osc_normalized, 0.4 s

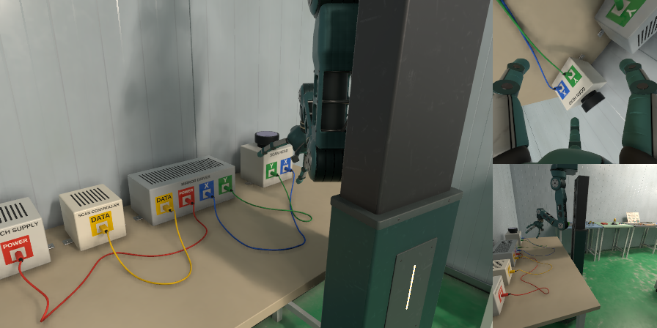R 365 -103 966, 71 4 -70, 69 18 70, 148, tips 0 -84 152, 72 42 153, -73 42 153. Base. Camera -492 544 1324, 81 -48 -33, -51 -86 0

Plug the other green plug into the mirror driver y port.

done
